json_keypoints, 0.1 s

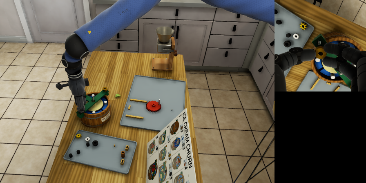R 984 -86 143, 0 1 -100, 45 -89 0, 14, tips 0 -21 158, 15 16 161, -15 16 161. Base. Camera 581 627 947, 14 -73 -67, -98 -20 1
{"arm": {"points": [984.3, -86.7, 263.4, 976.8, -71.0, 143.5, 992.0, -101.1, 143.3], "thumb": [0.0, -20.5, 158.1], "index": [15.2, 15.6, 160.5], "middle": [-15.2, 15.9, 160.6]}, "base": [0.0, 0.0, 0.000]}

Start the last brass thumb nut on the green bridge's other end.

{"arm": {"points": [988.2, -81.5, 262.0, 982.6, -74.8, 141.9, 991.7, -92.7, 142.2], "thumb": [0.0, -14.3, 155.2], "index": [15.2, 8.9, 157.1], "middle": [-15.2, 8.9, 157.1]}}
